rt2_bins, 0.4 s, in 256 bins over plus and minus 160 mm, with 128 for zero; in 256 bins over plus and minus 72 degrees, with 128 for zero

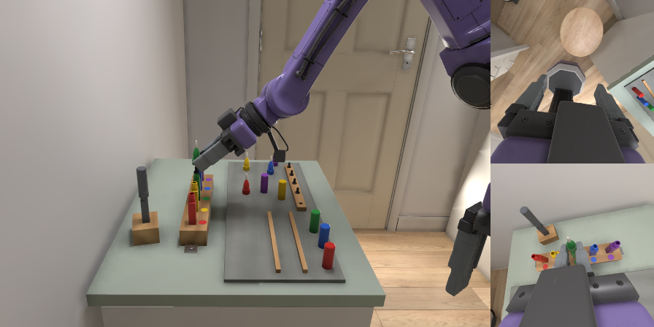R 499 -556 121, 63 -42 -65, -55 -83 0, 17. L 475 -7 165, 0 0 -100, 0 -100 0, 94. Camera 834 57 421, -54 -74 -40, -82 58 3

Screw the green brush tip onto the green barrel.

0 129 127 121 128 128 128 255 128 128 128 128 128 128 0
